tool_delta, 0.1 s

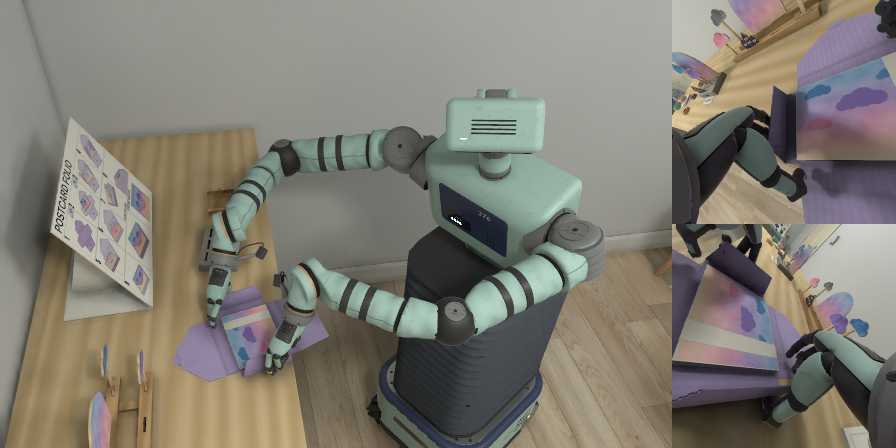R -229 1102 916, -4 99 -13, -25 -13 -96, 41, tips 11 2 97, 13 75 97, 5 37 62. L -82 1101 803, 5 99 15, 51 -16 85, 38, tips 13 -4 96, 13 -74 97, 5 -36 63. Base. Camera 1911, 2 67 75, 100 -3 0

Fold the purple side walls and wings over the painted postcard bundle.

R501501504499500500498t504501500i500500500m500500500 L502499502502497495501t500501500i500500500m500500500 B500500500
